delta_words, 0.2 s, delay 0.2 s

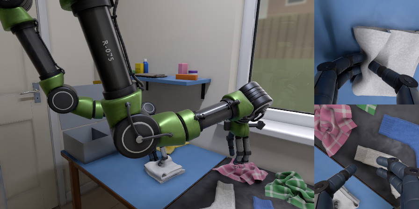R 276 320 623, 5 100 7, 8 7 -99, 35, tips 0 -26 146, 12 26 147, -12 25 147. L 11 446 793, 6 100 -7, 63 -9 -77, 6, tips 0 10 141, 12 -12 144, -12 -12 145. Base. Camera 467, 0 22 98, 100 -1 0

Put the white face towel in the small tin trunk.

R right 0 open 1t500499500i500501500m500500500 L right 1 up 44 near 2 tipaway 3 ccw 2 tipleft 3 close 6t500480490i500519492m500520491 B500500500
